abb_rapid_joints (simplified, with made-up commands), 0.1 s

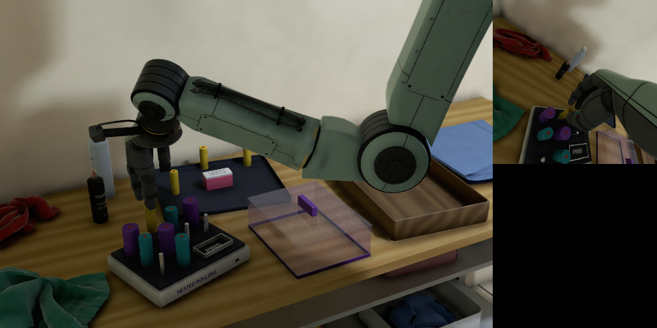R joints -50 11 101 -34 -95 59, 492 324 138, 0 0 -100, 95 -30 0, 17, tips 20 38 148, 31 74 150, 8 75 150, -13 50 70. Torso joints 646. Base. Camera -453 753 691, 75 -50 -44, -57 -82 -3
MoveAbsJ [-49.8,11.4,100.6,-33.7,-94.8,59.0], v10, fine, tool0;
g_MoveTo 17.1;
Set_thumb [19.6,38.2,147.9];
Set_index [31.1,73.7,149.5];
Set_middle [8.2,75.1,149.6];
Set_ring [-13.3,50.5,69.9];
Set_torso [646.0];
Set_base [0.0,0.0,0.0];

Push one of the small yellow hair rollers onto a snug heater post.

MoveAbsJ [-49.7,11.5,100.5,-33.7,-94.8,59.0], v20, fine, tool0;
g_MoveTo 17.5;
Set_thumb [19.6,38.2,148.9];
Set_index [31.1,72.7,149.6];
Set_middle [8.2,74.1,149.6];
Set_ring [-13.3,48.5,79.9];
